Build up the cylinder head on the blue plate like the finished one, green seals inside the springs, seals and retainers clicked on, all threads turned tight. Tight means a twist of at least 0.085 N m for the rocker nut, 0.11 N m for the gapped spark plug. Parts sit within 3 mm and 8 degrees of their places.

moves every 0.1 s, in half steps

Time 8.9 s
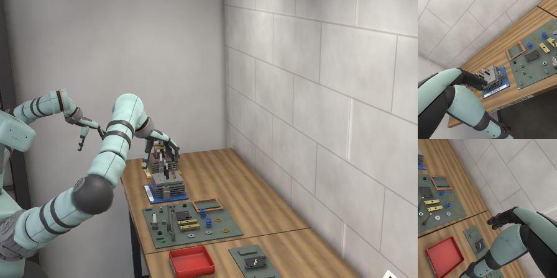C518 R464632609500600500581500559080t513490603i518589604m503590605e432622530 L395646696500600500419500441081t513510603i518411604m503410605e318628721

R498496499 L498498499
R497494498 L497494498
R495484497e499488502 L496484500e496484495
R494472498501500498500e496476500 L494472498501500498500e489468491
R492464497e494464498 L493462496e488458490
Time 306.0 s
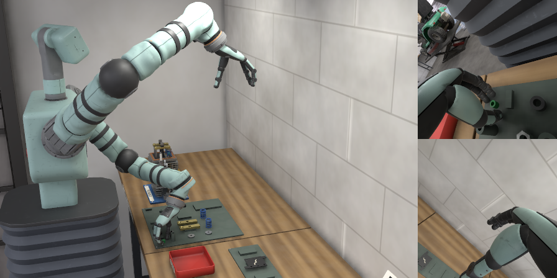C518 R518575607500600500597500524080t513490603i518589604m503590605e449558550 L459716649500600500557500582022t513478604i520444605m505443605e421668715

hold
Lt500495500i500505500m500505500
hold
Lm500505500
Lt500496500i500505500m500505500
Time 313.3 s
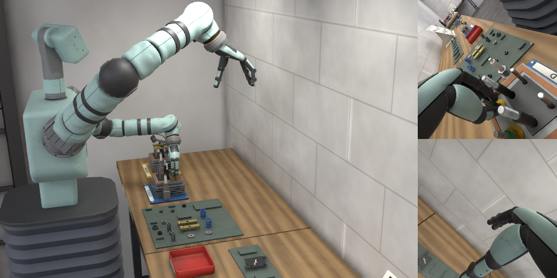C518 R518575607500600500597500524080t513490603i518589604m503590605e449558550 L462698755500600500474500597006t512471604i520453606m506452606e387650768

Lt500503500i500497500m500498500
Lt500505500i500493500m500494500
Lt500503500m500493499
Lt501502500m500495500
Lm500499500
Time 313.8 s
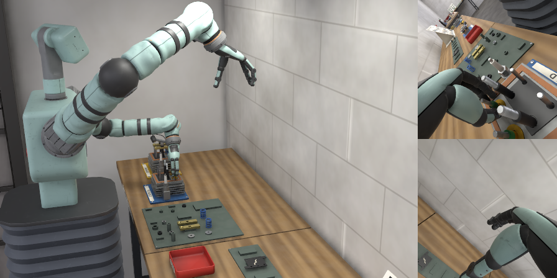C518 R518575607500600500597500524080t513490603i518589604m503590605e449558550 L462698755500600500474500597017t512475604i520446606m506445605e387650768

L499496499
L500488497
L500480497t500497500i500503500m500503500
L499484499t500495500i500506500m500505500
L499492499m500505500
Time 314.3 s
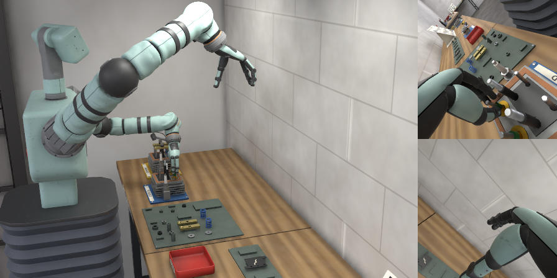C518 R518575607500600500597500524080t513490603i518589604m503590605e449558550 L462695755500600500474500597011t513472604i520449606m506449605e387649769

Lt500496500i500506500m500505500
Lt500496500i500506500m500505500
Lt500496500i500506500m500505500
Lt500496500i500505499m500506500
Lt500499500i500502499m500501500
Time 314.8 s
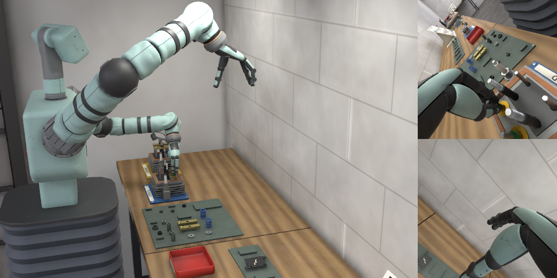C518 R518575607500600500597500524080t513490603i518589604m503590605e449558550 L462695755500600500474500597000t513468605i520457606m506456606e387649769

Lt500495498i499503498m499502498
Lt501491496i499504498m499503497
Lt501490496i499505498
L499498499t500494498i499503499m500502499
L500500497t500493498i499503499
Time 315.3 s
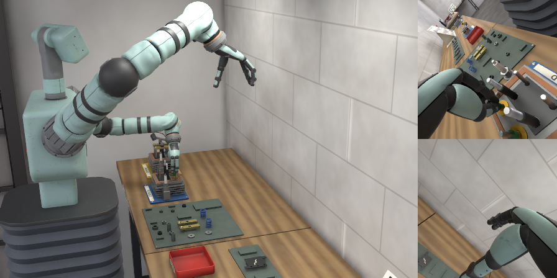C518 R518575607500600500597500524080t513490603i518589604m503590605e449558550 L462695755500600500474500597000t513466604i520458604m505458604e387649769

L499506499i499503499m500502499
L499514501t501492497
L497522503t501492497i499503499
L497528506
L498528507
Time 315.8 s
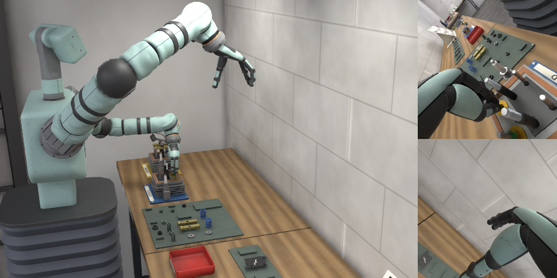C518 R517575606500600500597500524080t513490603i518589604m503590605e449558550 L462696755501600499474501596000t513467604i519461604m505460602e388650768

L498528507
hold
hold
L500510503t501488496i499502499m500501500
L500492500t502484494i499504498m500503499
